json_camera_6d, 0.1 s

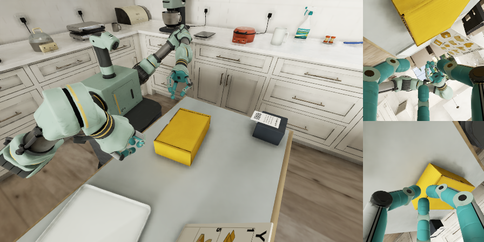R -144 73 498, 20 40 89, 36 -88 32, 10, tips 0 -13 147, 11 6 146, -11 7 146. L -28 -127 742, -17 89 -42, 98 9 -20, 45, tips 0 30 146, 26 -15 147, -26 -15 147. Base. Camera 555, -1 -76 -64
{"right": {"position": [-0.144, 0.073, 0.498], "rotation": [-0.911, -0.262, 0.320, 0.363, -0.877, 0.315], "gripper": 0.010, "thumb": [0.000, -0.013, 0.147], "index": [0.011, 0.006, 0.146], "middle": [-0.011, 0.007, 0.146]}, "left": {"position": [-0.028, -0.127, 0.742], "rotation": [0.143, 0.442, 0.886, 0.976, 0.087, -0.201], "gripper": 0.045, "thumb": [0.000, 0.030, 0.146], "index": [0.026, -0.015, 0.147], "middle": [-0.026, -0.015, 0.147]}, "base": [0.000, 0.000, 0.000]}

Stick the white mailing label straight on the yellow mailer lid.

{"right": {"position": [-0.144, 0.074, 0.498], "rotation": [-0.911, -0.262, 0.320, 0.363, -0.877, 0.315], "gripper": 0.010, "thumb": [0.000, -0.013, 0.146], "index": [0.012, 0.006, 0.146], "middle": [-0.012, 0.007, 0.147]}, "left": {"position": [-0.023, -0.126, 0.743], "rotation": [0.179, 0.431, 0.884, 0.972, 0.063, -0.228], "gripper": 0.042, "thumb": [0.000, 0.030, 0.146], "index": [0.024, -0.014, 0.146], "middle": [-0.024, -0.014, 0.146]}, "base": [0.000, 0.000, 0.000]}
